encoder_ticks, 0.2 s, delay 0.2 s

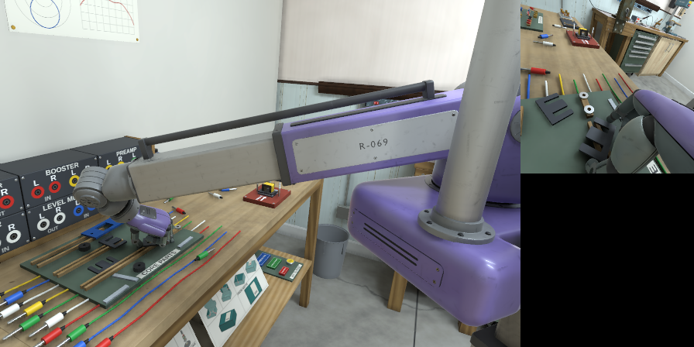R joints -61 75 255 -31 -102 162, 466 509 24, 34 -2 -94, -5 -100 0, 36, tips 16 10 122, 15 86 123, 7 36 86, -8 31 78, -18 32 70. Torso joints 701. Base. Camera -312 568 466, 87 -37 -32, -38 -92 5
1350,2900,255,1696,886,3892,36,16,10,122,15,86,123,7,36,86,-8,31,78,-18,32,70,701,0,0,2048

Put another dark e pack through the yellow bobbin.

1349,2897,255,1694,888,3888,30,15,14,122,15,80,123,7,36,87,-8,31,77,-17,32,71,701,0,0,2048
